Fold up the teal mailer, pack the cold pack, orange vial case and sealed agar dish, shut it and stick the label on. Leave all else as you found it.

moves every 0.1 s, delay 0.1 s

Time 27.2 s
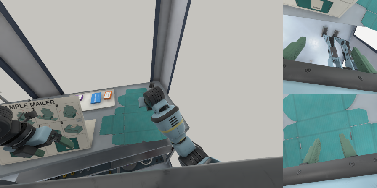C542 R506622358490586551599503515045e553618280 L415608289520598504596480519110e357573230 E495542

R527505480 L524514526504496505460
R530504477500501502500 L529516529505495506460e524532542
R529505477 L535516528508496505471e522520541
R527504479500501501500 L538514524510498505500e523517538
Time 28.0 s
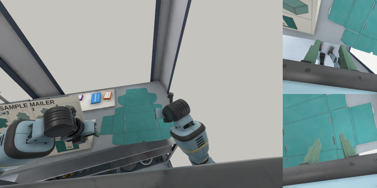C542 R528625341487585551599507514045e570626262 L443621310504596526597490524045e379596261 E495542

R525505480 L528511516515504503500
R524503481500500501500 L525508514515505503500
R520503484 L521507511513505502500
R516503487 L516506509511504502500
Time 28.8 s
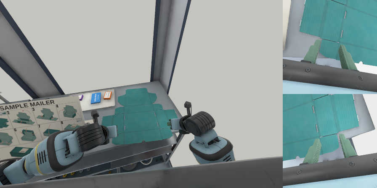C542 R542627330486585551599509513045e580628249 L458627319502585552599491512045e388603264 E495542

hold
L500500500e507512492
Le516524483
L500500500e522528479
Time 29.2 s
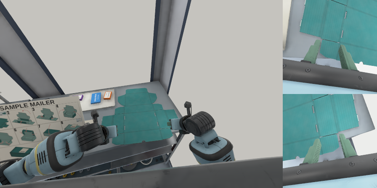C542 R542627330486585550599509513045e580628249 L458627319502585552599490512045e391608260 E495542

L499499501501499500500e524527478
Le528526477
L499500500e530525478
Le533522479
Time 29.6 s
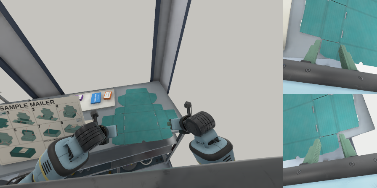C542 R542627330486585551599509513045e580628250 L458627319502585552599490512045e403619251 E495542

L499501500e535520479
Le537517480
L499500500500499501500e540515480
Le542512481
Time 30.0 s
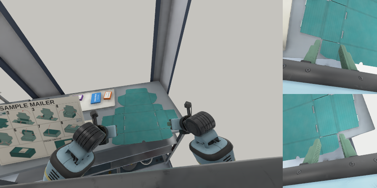C542 R542627329486585551599509513045e580628249 L458627319502585552599490512045e419627241 E495542

Le542509482
R500501500 L499501500e537506485
Le520503492
L500500500
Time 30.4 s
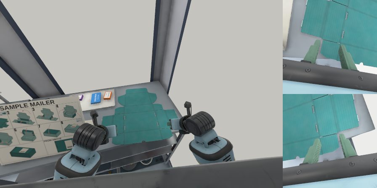C542 R542627330486585551599509513045e580628249 L457627319502585552599490512045e433630236 E495542

L500500500
hold
hold
Re496501498
Re488503496
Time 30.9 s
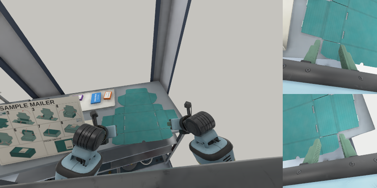C542 R542627330486585551599509513045e579628249 L457627319502585553599490513045e433630236 E495542

hold
hold
hold
R500500500500500501500
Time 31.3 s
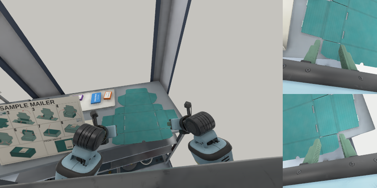C542 R542627330486585551599509513045e577629249 L457627319502585553599490513045e433630236 E495542

R500500501e494501499
R500499501e487503498
R500498502501500500500e478504496
Re470504494
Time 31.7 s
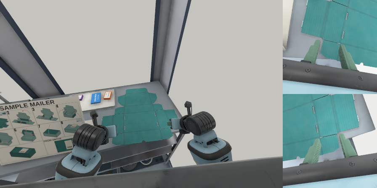C542 R542627330485585551599510513045e572630247 L457627319502585553599490513045e433630236 E495542

Re465503493
R500501499e465502493
R500502498499501499500e472500494
Re484500497
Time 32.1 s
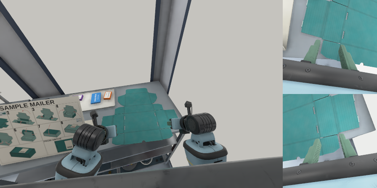C542 R542627330485585551599510513045e558630244 L457627319502585553599490513045e433630236 E495542

R501500500
hold
hold
hold
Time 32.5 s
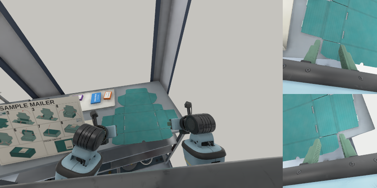C542 R543627330486585551599509512045e556630244 L457627319502585553599490513045e433630236 E495542

R500513501497499500500 L500514501497500500500
R500527503494499500500 L500528503494501500500
R501537504491499499500 L500537504491501499500
R501540503490499499500 L500540503490501499500
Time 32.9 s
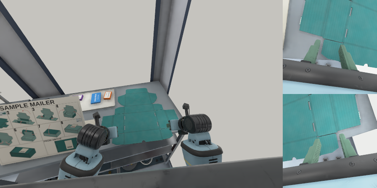C542 R543639331486590541599510513045e557630244 L457640320503590543599491513045e433630234 E495542

R500533502492499499500 L500534502492501499500
R500525500494499499500 L500525500494501499500
R500517500496499499500 L500518499496500499500
R500513500497500500500 L500513500497500500500
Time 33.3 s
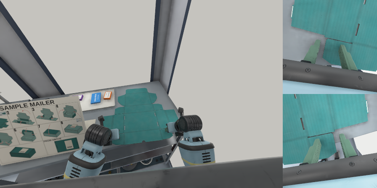C542 R543649331486593534599509513045e558631244 L457649321504593537599490513045e433630234 E495542

R500508500 L500510500
hold
hold
R498505500 L501506500
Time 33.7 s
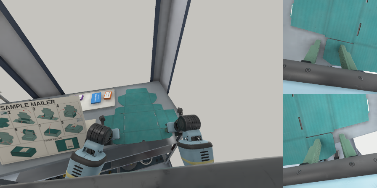C542 R543649332487593534599509513045e558630245 L457649321503593536599492513045e433630235 E495542

R496503500 L503502501
R493502499 L507501501
R489502499 L511501501
R486502498 L513501502
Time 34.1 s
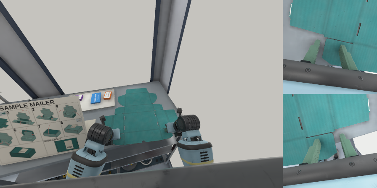C542 R541649331488594533599508513046e557630244 L459649320502594535599493513046e435630235 E495542

R487502499 L512501502
R491502499 L509501502
R494502500
hold
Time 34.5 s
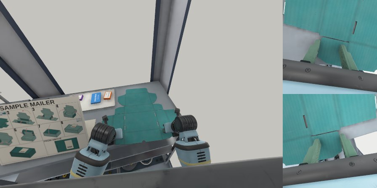C542 R539649331488594533599508512047e556630244 L461649321502594535599493513047e436630236 E495542

hold
R495499497 L506499500501501497500
R495498494500500502500 L507497499501502497500
R497498491500501502500 L508498496
R497501489 L509500495500503498500
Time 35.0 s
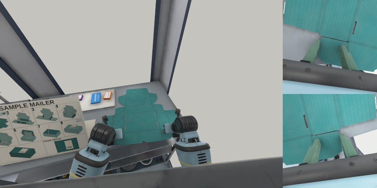C542 R540648329489594534599508511047e556631242 L461648320503594535599492512047e436630235 E495542

R496502492499501502500 L508501496
L507500499
R494500499
R494500499500499503500
hold
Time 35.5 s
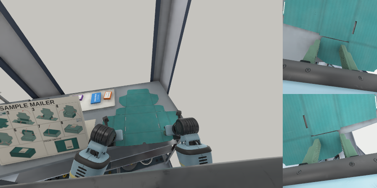C542 R540649327490594533599508510047e556631240 L462649319503594534599493511047e436630234 E495542

hold
R494492499502499502500 L507491500503500498500
R493484498504500502500 L508483500505500498500
R490481498505500503500 L510480500506501498500
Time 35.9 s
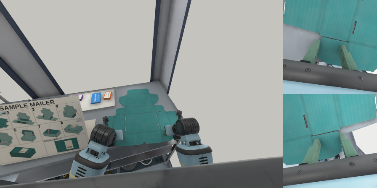C542 R540646327489593535599508510047e556631240 L462646319503593537599493511047e436630234 E495542

R488482498505500503500 L512482500506501498500
R485483498505499503500 L515483501505500498500
R484486498504499503500e497500499 L516485501504500498500
R488493498e499500499 L513491501
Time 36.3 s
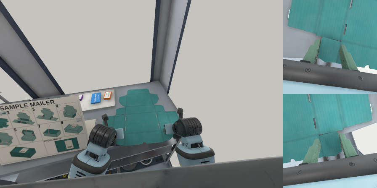C542 R537638327489590543599508510047e555631240 L465638320502590544599493511047e438630236 E495542

R493501499e501500499 L507500500
R501510500497499502500e509501500 L499509499498501497500
R508517501495499502500e513501501 L491517499496501497500
R513519501495499502500 L487519498495501498500
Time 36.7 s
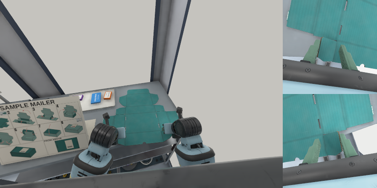C542 R538640327489590541599508510046e559631241 L464640319503591542599492511046e437630235 E495542

R513516501495499502500 L487516498496501498500
R510516501495500501500 L490516499495501498500
R504517501495500500500 L496517500495501499500
R496511500 L504511501497500500500
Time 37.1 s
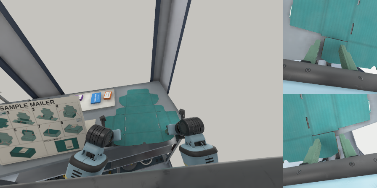C542 R542647327487593535599510510045e561631241 L460647319505593536599490510045e434630234 E495542

R490501499 L510502501
R490491498502500500500 L511490500503500500500
R492483498505500501500 L507484500505500500500
R488480498506500501500 L506488500
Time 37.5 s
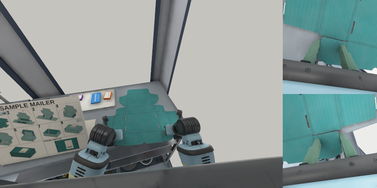C542 R539644327488592537599509510046e559631241 L463645319504592538599491510046e436630234 E495542

R484480498506501501500 L504496500501500499500
R480482498505500501500
R477486497504500502500e495500501
R475493497e496500501
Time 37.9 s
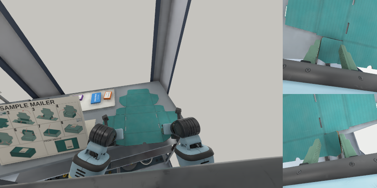C542 R532637326487589544599509511046e556631241 L464644319505592539599491510046e437630235 E495542

R475501498500500503500e498500503
R474507498497499508500e501500503
R475512498494499513500e504500501 L501499500501500500500
R479516498493499515500e500500498 L506490501503499500500
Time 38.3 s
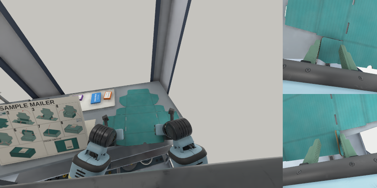C542 R521638325479588542598518511046e556631241 L464643319505592539599490510046e437630234 E495542

R484519498493498514500 L512483501505499500500
R490519498493498509500 L518482501505500501500e507499506
R496515500495498503500 L522484502505500500500e503498511
R499509500 L524493503502500498500e501498512
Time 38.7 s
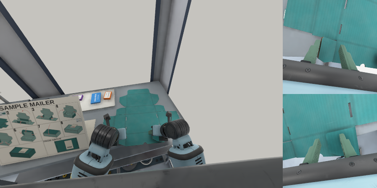C542 R515645324464588532593534510045e555631241 L470637320504589546599491510046e439630237 E495542

L525503503499500496500e504499509
L527508504498501492500e504499505
L526513503497501487500e499500501
L521516503496501485500e498501495
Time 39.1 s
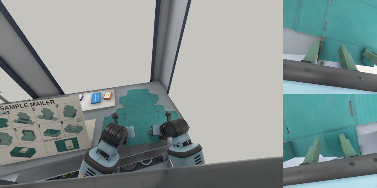C542 R515645325465588532594534510045e555631241 L481638321512589545598482510046e440629240 E495542

L516519502495502485500
L510518501496502490500
R501504500500500500500 L504516501496502496500
R506488500505502499500 L501509501
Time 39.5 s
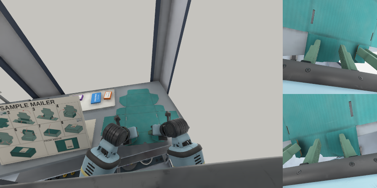C542 R515646325465588532594534510045e555631241 L487646322528588539593466510045e440630238 E495542

R512469501510503497500
R519458502513504493500
R522461505512504490500
R519473518509502491500
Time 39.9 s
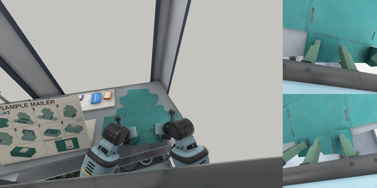C542 R521632325473585546596525510045e558631242 L487646322528588538594466510045e440630238 E495542

R515484532507501494500
R510494543504501496500
R506500550503501498500 L499503501501500500500
R503501553502500499500 L494486500505498502500
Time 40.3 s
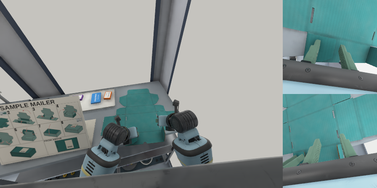C542 R527627343481582554598516510045e559629256 L487646322528588538594466509045e440630238 E495542

R503501552502500499500 L487467500510496506500
R503500551503500499500 L481458499512496510500e499500503
R504502551503501499500 L478462499510497512500e498499507
R504502552502501499500 L478473512508498510500
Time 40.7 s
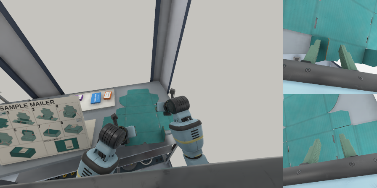C542 R528627365483580557599514510045e559623272 L480630321514584552597478510045e439630239 E495542

R503501552502500499500 L480485528505499507500
R503503552502500499500 L482495541503499505500
R503503551502500499500 L486500547502499503500
R503502552503500499500 L487502549502500502500
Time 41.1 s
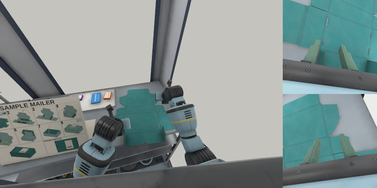C542 R530628385484579559599512511045e557613287 L472627334507582557598485510045e437627251 E495542

R502502550503501499500 L488502549502500501500
R502502542 L487502550502500501500
R502501532502500499500 L487502550502500501500
R501501518 L488503550502500502500
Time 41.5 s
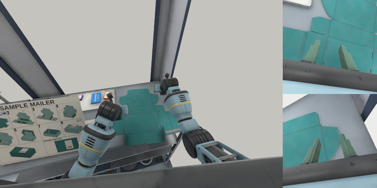C542 R531629405486578561599510510045e556602299 L467627356505581559599486510045e436621264 E495542

L489502546502500502500
L493501528
L498500509
hold
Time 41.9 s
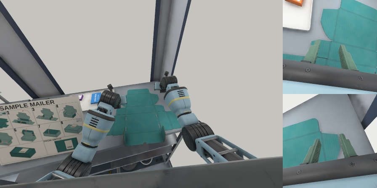C542 R531629408486577562599510511045e555601300 L462628372504580560599488510045e436616272 E495542

L500500500
L499501504
L495502521501500501500
L490502540502500501500
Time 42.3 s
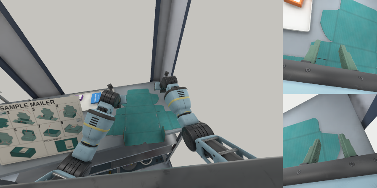C542 R531629408486577562599510511045e555601300 L462628375503579561599488510045e436614275 E495542

L487502550502500501500
L488502549502500502500
L490501541
L493501531501500501500
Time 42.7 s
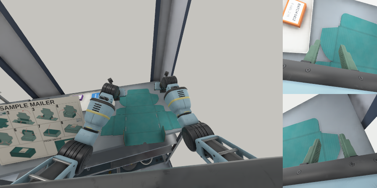C542 R531629408486577562599509511045e555601300 L456629395501578563599490510045e437602287 E495542

L496500518
hold
L500501500
hold
